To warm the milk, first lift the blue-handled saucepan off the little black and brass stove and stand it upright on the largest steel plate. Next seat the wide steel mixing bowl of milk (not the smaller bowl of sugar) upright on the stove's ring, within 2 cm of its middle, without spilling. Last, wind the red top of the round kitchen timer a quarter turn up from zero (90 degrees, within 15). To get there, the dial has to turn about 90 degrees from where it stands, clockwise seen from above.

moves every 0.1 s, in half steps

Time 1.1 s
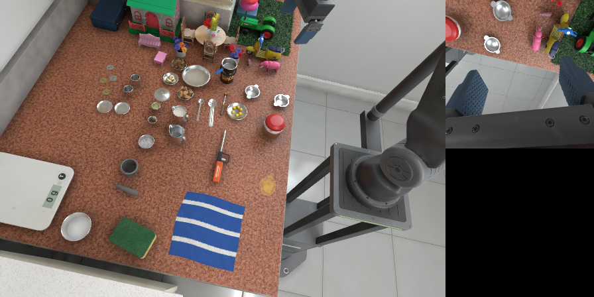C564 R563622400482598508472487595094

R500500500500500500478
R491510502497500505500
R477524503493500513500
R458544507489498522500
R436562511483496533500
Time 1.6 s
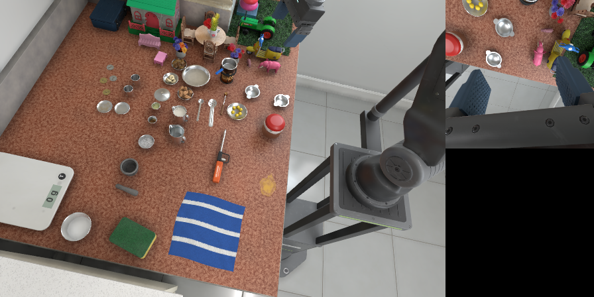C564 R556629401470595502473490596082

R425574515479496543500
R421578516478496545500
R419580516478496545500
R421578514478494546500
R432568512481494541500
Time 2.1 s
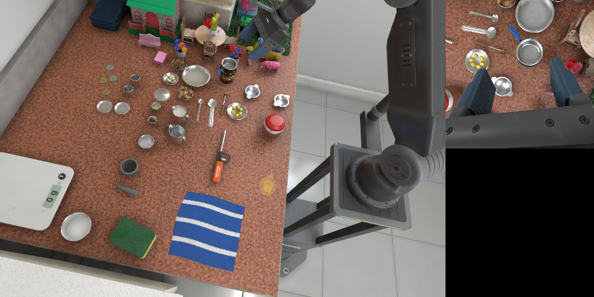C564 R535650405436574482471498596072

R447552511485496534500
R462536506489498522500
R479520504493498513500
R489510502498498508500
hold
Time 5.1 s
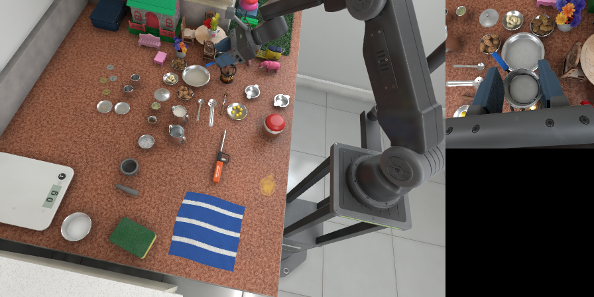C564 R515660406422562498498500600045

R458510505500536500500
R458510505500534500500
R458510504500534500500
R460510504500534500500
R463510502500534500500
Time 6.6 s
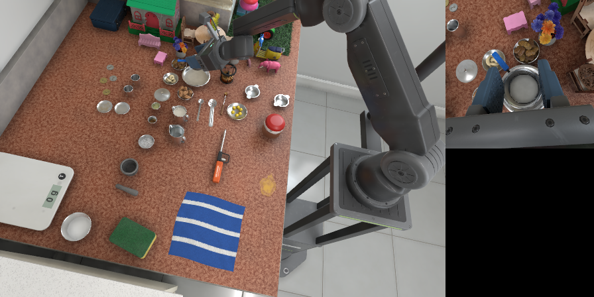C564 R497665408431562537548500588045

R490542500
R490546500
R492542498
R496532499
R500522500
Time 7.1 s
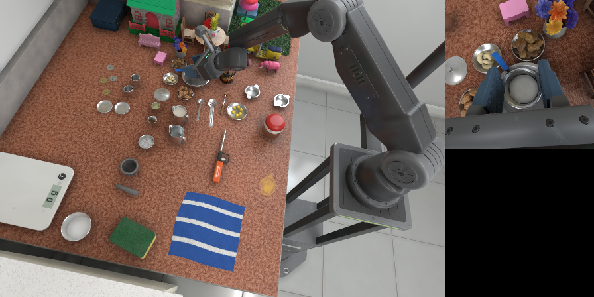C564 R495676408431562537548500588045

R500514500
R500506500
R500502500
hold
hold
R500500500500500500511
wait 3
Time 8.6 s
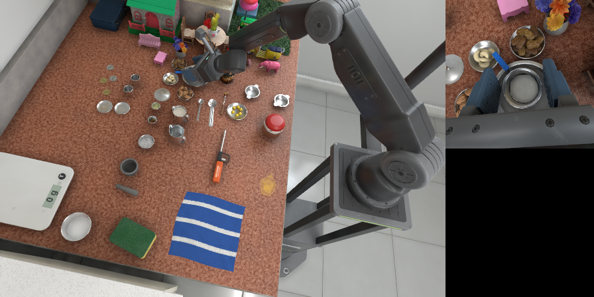C564 R495676408431562537548500588056

R493430486500496500500
R486428470500492500536
R472446441500486500500
R457472413500480500500
R447492393500476500500
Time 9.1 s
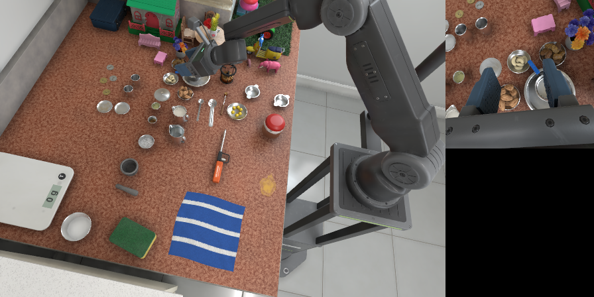C564 R489661395428562530539500592056

R445500384500472500500
R443502382500470500500
R443502382500472502500
R443504380500472502500
R443504380500470500500
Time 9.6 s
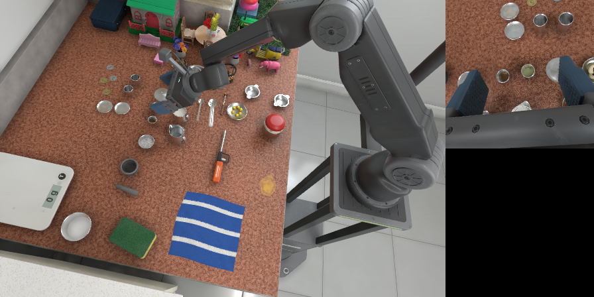C564 R473662364422562511514500599092

R443502382500470500500
R445502382500472500500
R445504380500472500500
R445504380500472502500
R445502382498472502500
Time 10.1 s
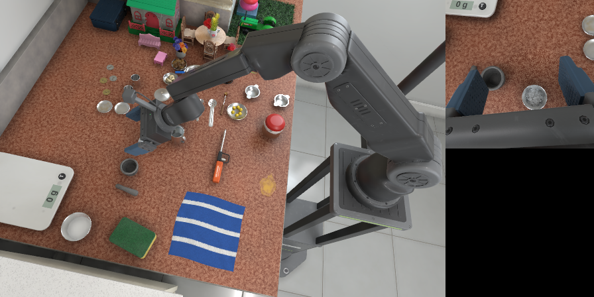C564 R458662331422561490487500599092

R445502382498470500500
R445502380500470500500
R447504381500472500500
R447506383500472502500
R446510387500474502500
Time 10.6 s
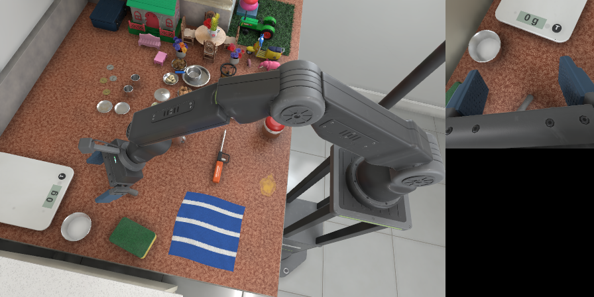C564 R443663299427561469461500592092

R453514400500478500500
R463516421500480500500
R478512450500486502500
R487508473
R494502489500498500500
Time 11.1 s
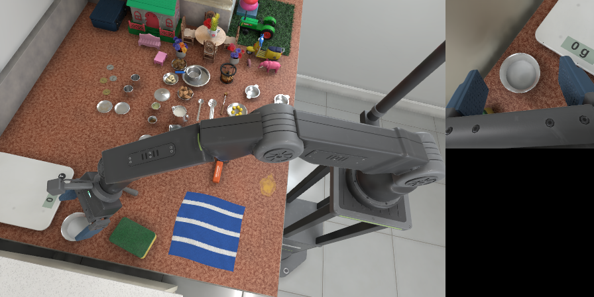C564 R434667281433561458447500585092

hold
R500500502
hold
hold
hold
R495518495
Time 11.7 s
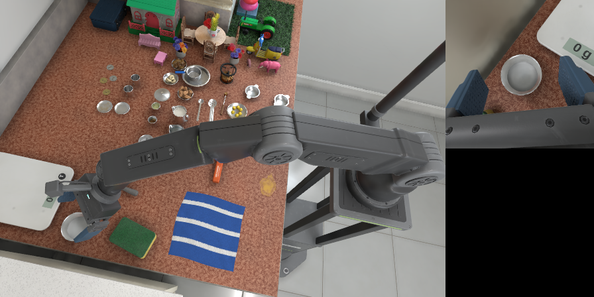C564 R433667280433561458447500585092

R488536489
R485544485
R484540487500500500460
R488532489500500500460
R491522492500500502460
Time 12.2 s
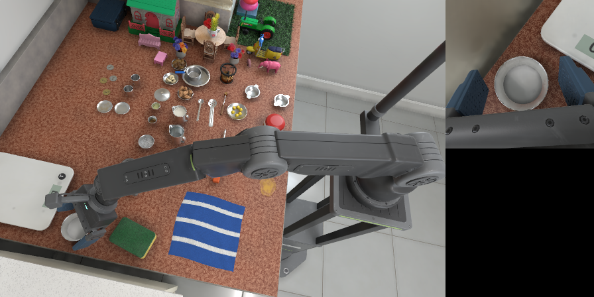C564 R430677277433561458447500585092

hold
R498504500500500500460
R500500500500500500460
R500500500500500500460
R500500500500500500490
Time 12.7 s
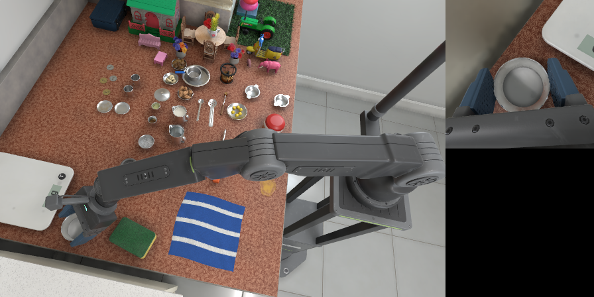C564 R429678277433561458447500585066

R500500500500500500490
R500500500500500500490
hold
hold
hold
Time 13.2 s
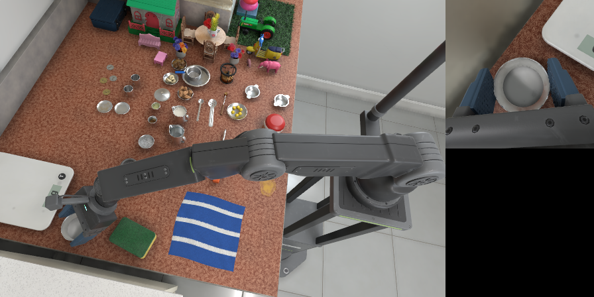C564 R429678277433561458447500585066

hold
hold
R500484500
R500464500
R501440504
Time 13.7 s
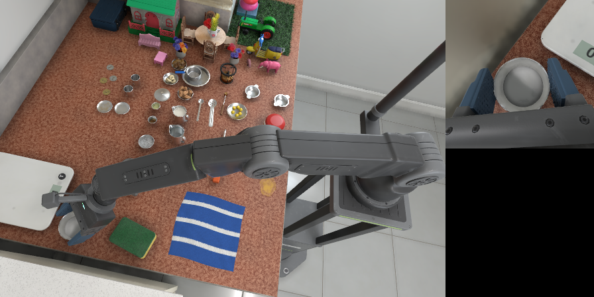C564 R430673277433561458447500585066

R506428509500502500500
R514428521500506500500
R524442534500510498500
R533460548500514498500
R539476557500516500500
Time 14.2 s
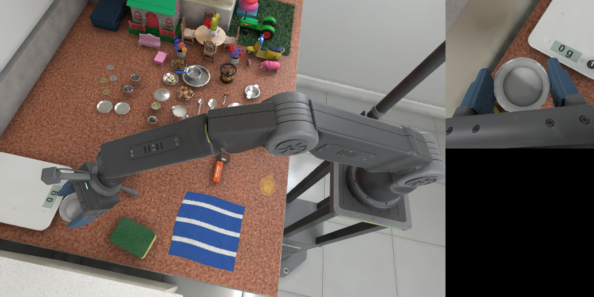C564 R436658286429561464455500589066

R544490564500518500500
R545498567500518500500
R549500570500520500500
R552500574500522500500
R553502577500522500500
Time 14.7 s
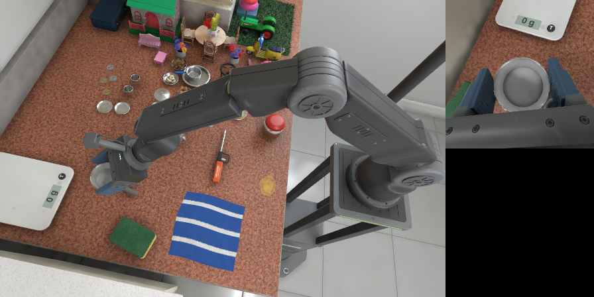C564 R449657305424561478472500596066

R555502579500522500500
R556500581500522500500
R558500586500524500500
R561502588500524500500
R561502588500524500500
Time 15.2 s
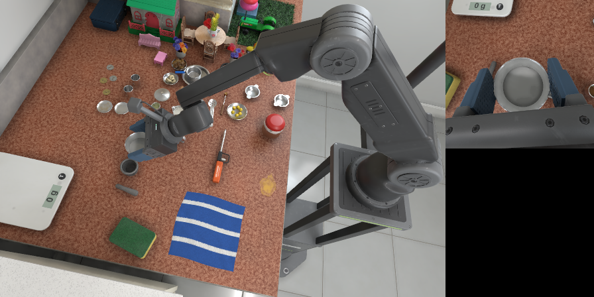C564 R465657327421561496494500600066

R561500588500526500500
R563500589500526500500
R563500589500526500500
R563502589500526500500
R563500589500526500500
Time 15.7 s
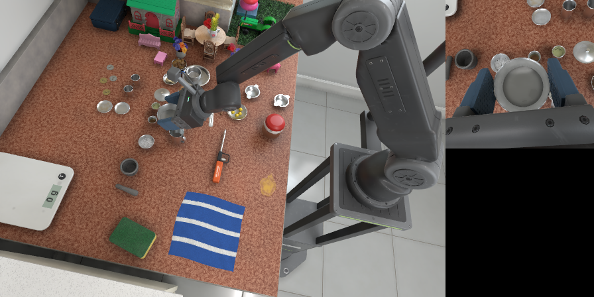C564 R483657352422561515519500598066

R563502589500526500500
R563500589500526500500
R563500591500524498500
R563500591500526498500
R563502589500526500500
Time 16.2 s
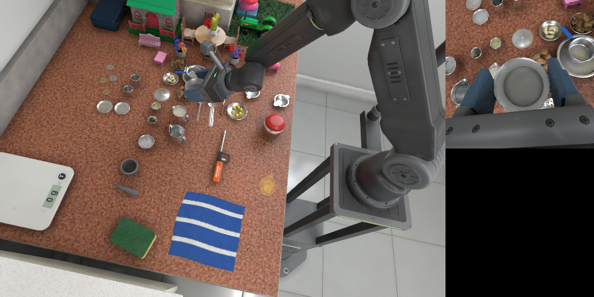C564 R500657376428561533541500591066

R565500587500526500500
R565500587500526500500
R563500587500526500500
R560502584500524500500
R552500572500520498500
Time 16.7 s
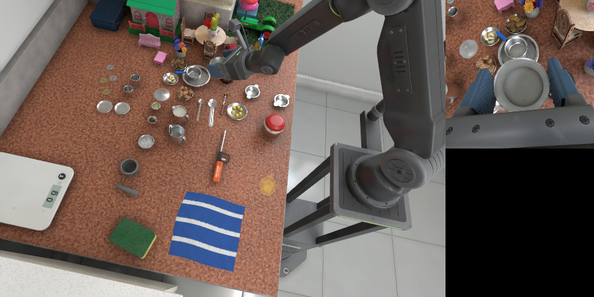C564 R517658399437561548561501579066

R539500555502516498500
R525500536502512500500
R516500522
R508498510500502500500
hold
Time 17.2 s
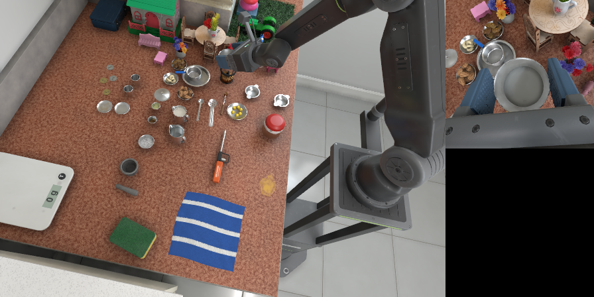C564 R523658406441561553566500575066

hold
hold
R503512505
R506524509
R506528509
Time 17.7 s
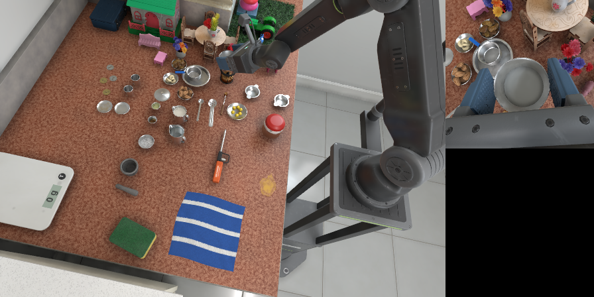C564 R523661407441561553566500575066

R505526507
R503522505
R502516502
hold
hold
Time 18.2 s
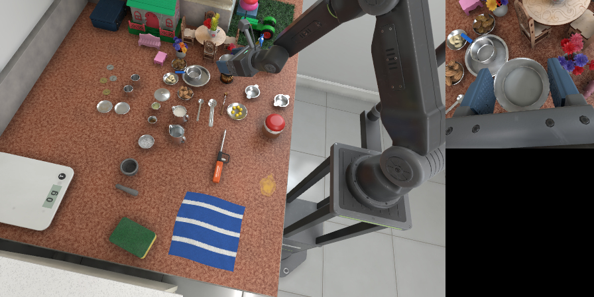C564 R524665408441561553566500575066

hold
R500500500500500500520
hold
hold
hold
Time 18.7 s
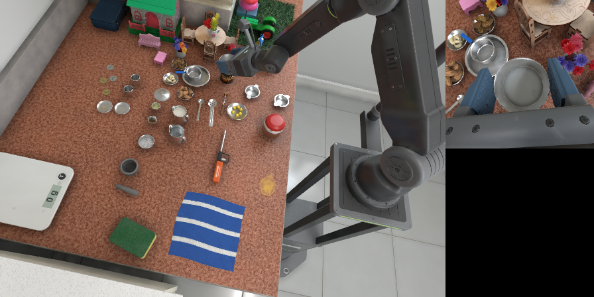C564 R524665408441561553566500575071

hold
hold
hold
hold
R505480495
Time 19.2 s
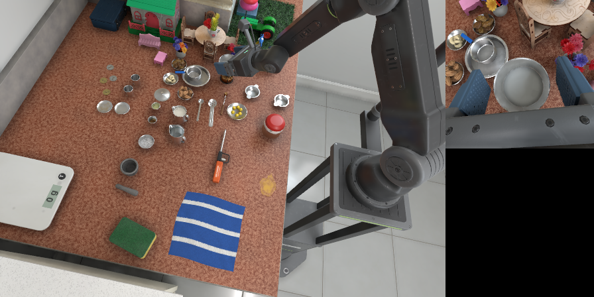C564 R524665408441561553566500575086

R510458490
R513450484498496500500
R514454481496492497500
R517464477495484493500
R518478473494478491500
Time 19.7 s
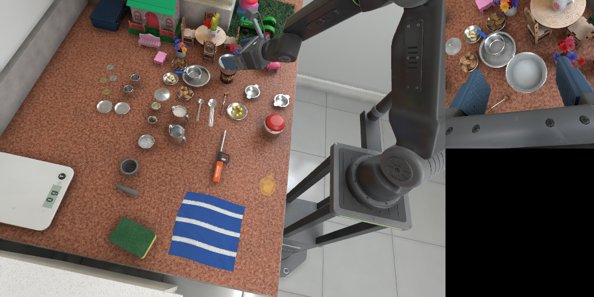C564 R528653403438564546559500580086

R519490469492472488500
R519500467491468486500
R520506463491464484500
R523512458492458480500
R528514455492454478500
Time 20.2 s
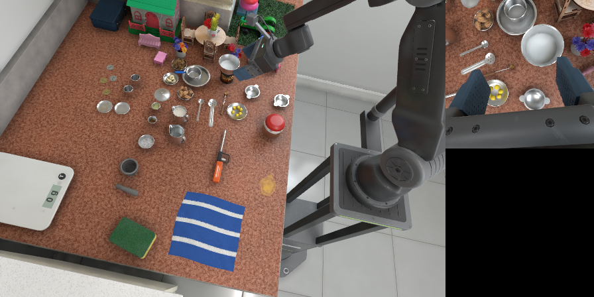C564 R534654393438576519529500596086

R530514453495450476500
R531514451497450475500
R533514452499450475500
R532512454501450474500
R532512454503450474500
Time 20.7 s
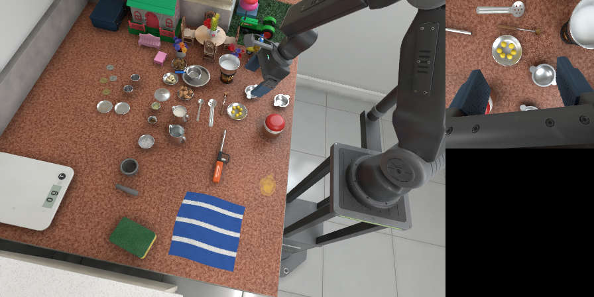C564 R542657380455589493483499599086

R534512454505450477500
R534512456507450477500
R533510458511450478500
R533510458513450478500
R533512458515450479500
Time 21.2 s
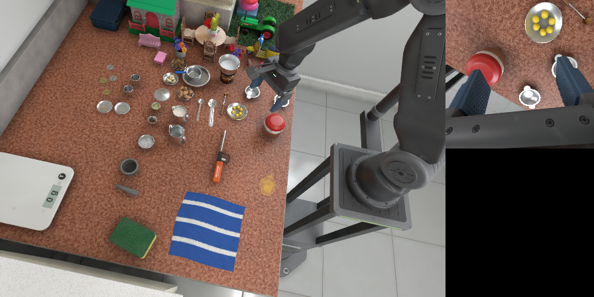C564 R552660368480597486440500580086

R533512460516450481500
R533510462518450483500
R531510461517452485500
R525508468517458489500
R519506475514468493500
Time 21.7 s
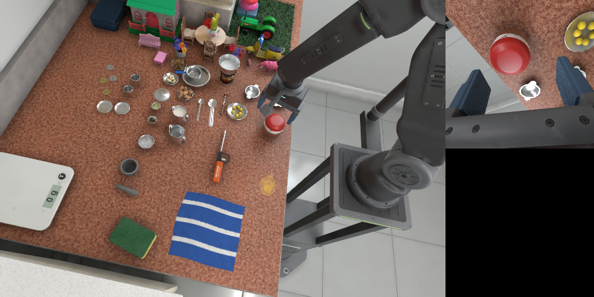C564 R560663358498600497412499547086

R513504484509480496500
R508502491505490497500
R503500496500496498500
hold
R500500500500500500500
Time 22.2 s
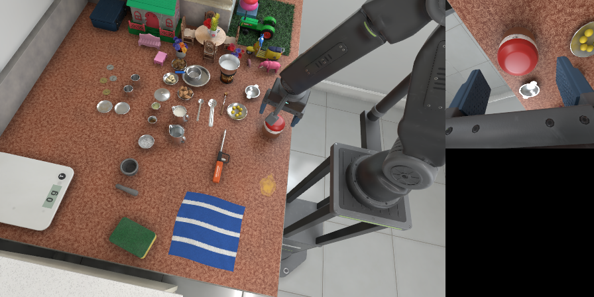C564 R561663356500600500408500540086

hold
hold
R502518500
R502538498
R502546498
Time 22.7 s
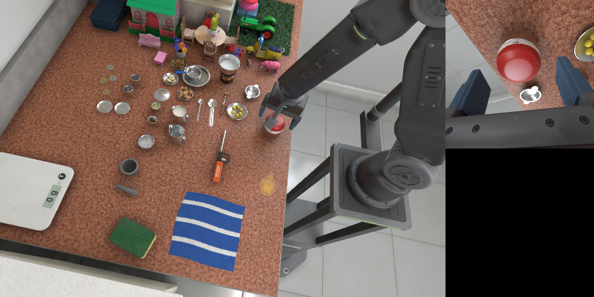C564 R561669356500600500408500540086

R500542498500500500460
R500534498500500500460
R500524498500500500460
R500512500
hold
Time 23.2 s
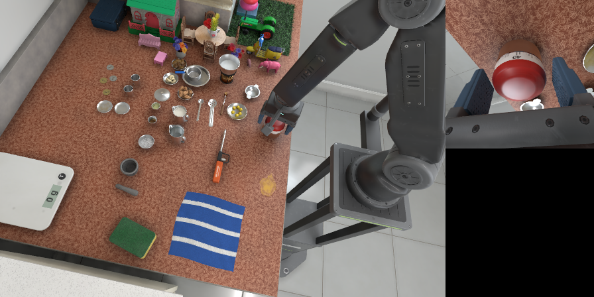C564 R561675356500600500408500540073

R500500500500500500460
R500500500500500500460
R500500500500500500460
R500500500500500500490
R500500500500500500490
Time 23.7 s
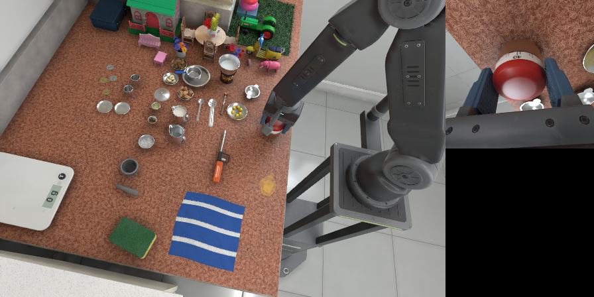C564 R561675356500600500408500540061

R500500500500500500490
hold
hold
R500506500
R500510500500504500500
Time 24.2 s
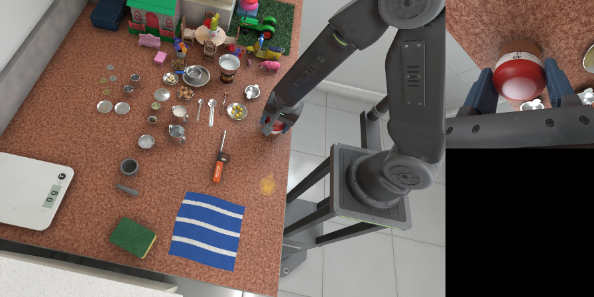C564 R561675356500600500409500540061

R500512500500522500500
R500512500500542500500
R500512500500560500500
R500512500500572500500
R500512500500580500500
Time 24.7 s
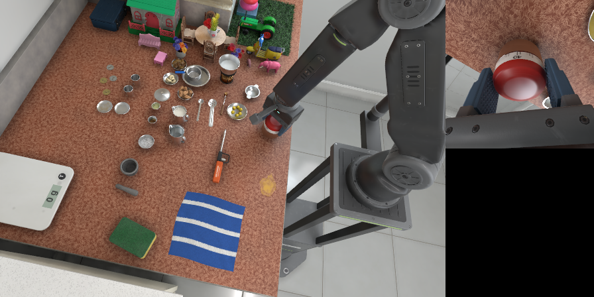C564 R561675356500600500438500579061

R500512500500586500500
R500512500500588500500
R500512500500588500500
R500512500500584500500
R500512500500578500500
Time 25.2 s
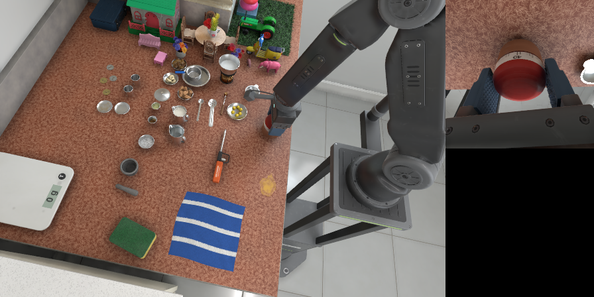C564 R561675356500600500512500599061

R500512500500568500500
R500512498500554500500
R500512498500532500500
hold
hold
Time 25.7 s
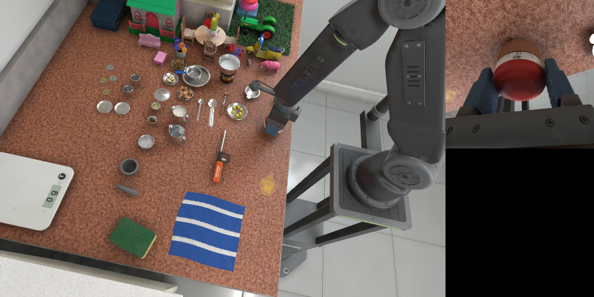C564 R561675356500600500543500590061

R500506498
R500502498500500500526
hold
hold
R500500500
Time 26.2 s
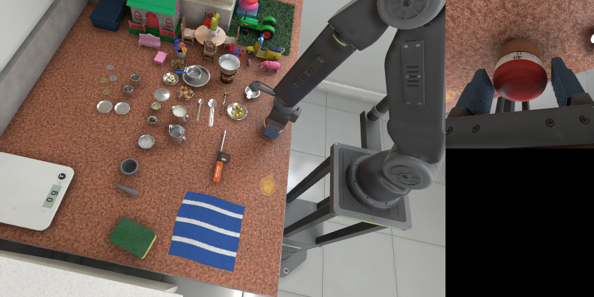C564 R561676356500600500543500590079

hold
hold
R500498500
R500484500
R500464500
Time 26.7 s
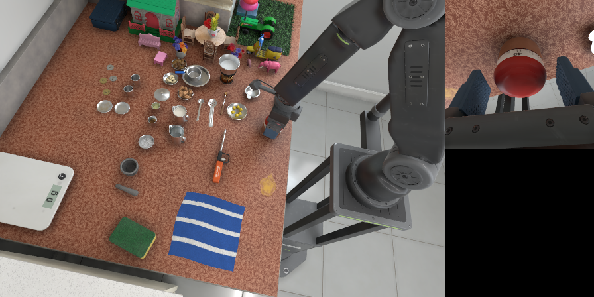C564 R561673356500600500543500590087

R500442500
R500428500
R500434500
R500448500
R500466500
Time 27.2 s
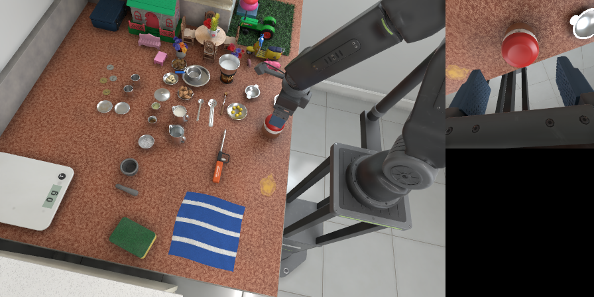C564 R561657356500600500543500590087

R500482502
R500492500
R500498500
hold
hold
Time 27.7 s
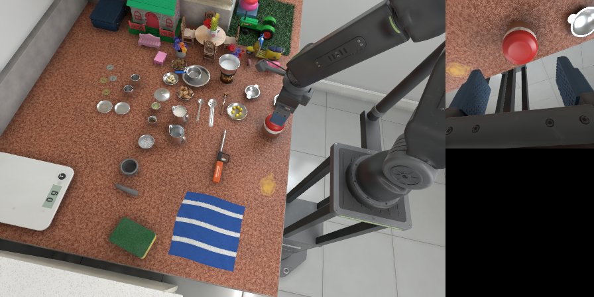C564 R561655356500600500543500590087

hold
hold
hold
hold
hold
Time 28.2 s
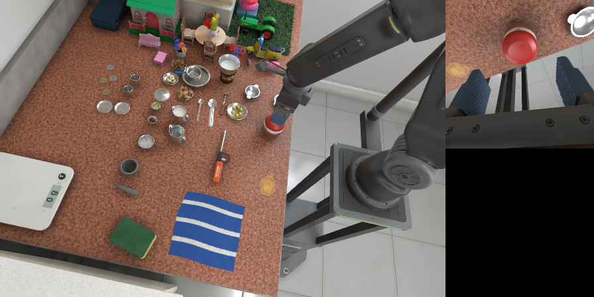C564 R561656356500600500543500590087

hold
hold
hold
hold
hold
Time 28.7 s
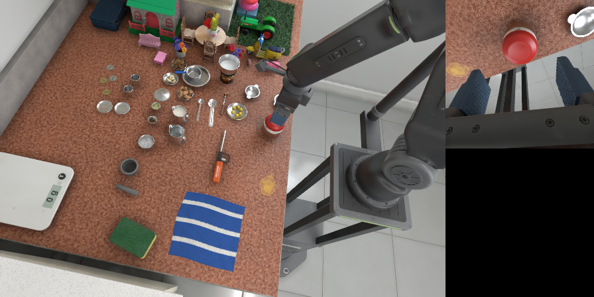C564 R561656356500600500543500590087

hold
hold
hold
hold
hold
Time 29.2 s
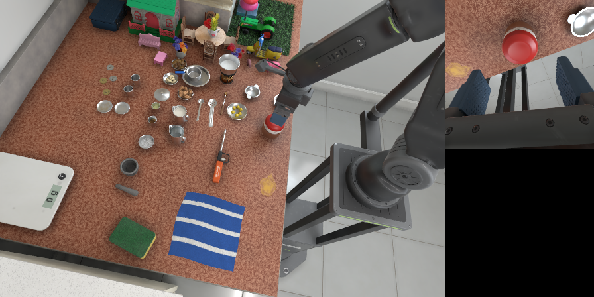C564 R561656356500600500543500590087

done
